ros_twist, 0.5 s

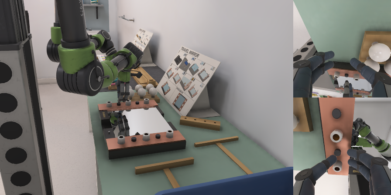R 274 165 86, -11 6 -99, 10 -99 -7, 22, tips 0 -20 146, 12 19 146, -12 19 147. L 264 359 99, -15 -40 -91, 98 -14 -10, 33, tips 0 25 145, 12 -24 147, -12 -24 146. Base. Camera 90 -871 505, 27 89 -37, 96 -28 3

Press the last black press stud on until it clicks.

right_twist: {linear: {x: -0.005, y: -0.005, z: -0.036}, angular: {x: -0.08, y: -0.14, z: 0.13}}
right_gripper: {position: 0.021}
right_thumb: {thumb_x: 0.000, thumb_y: 0.000, thumb_z: 0.000}
right_index: {index_x: 0.000, index_y: 0.000, index_z: 0.000}
right_middle: {middle_x: 0.000, middle_y: 0.000, middle_z: 0.000}
left_twist: {linear: {x: 0.000, y: 0.000, z: 0.000}, angular: {x: 0.00, y: 0.00, z: 0.00}}
left_gripper: {position: 0.032}
left_thumb: {thumb_x: 0.000, thumb_y: 0.000, thumb_z: 0.000}
left_index: {index_x: 0.000, index_y: 0.000, index_z: 0.000}
left_middle: {middle_x: 0.000, middle_y: 0.000, middle_z: 0.000}
cmd_vel: {linear: {x: 0.000, y: 0.000}, angular: {z: 0.000}}
